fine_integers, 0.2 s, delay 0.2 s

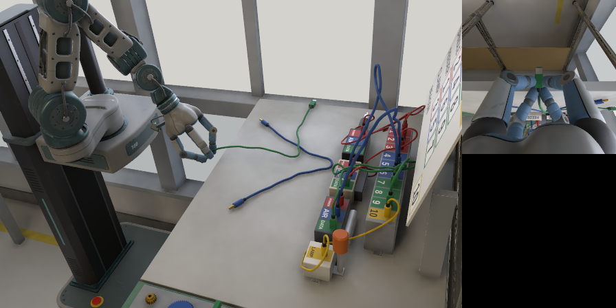R 388 20 871, 53 0 -85, 60 71 37, 13, tips 0 -19 157, 19 0 157, 0 12 156, -13 0 156. Base. Camera 938 -900 1634, -37 72 -59, 92 38 -12
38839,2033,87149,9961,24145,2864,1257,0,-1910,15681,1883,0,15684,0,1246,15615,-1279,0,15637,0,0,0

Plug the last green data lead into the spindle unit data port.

38589,1960,84610,10074,24398,2734,52,0,814,14027,-1996,0,12823,0,-2347,12687,2470,0,12684,-4,0,0
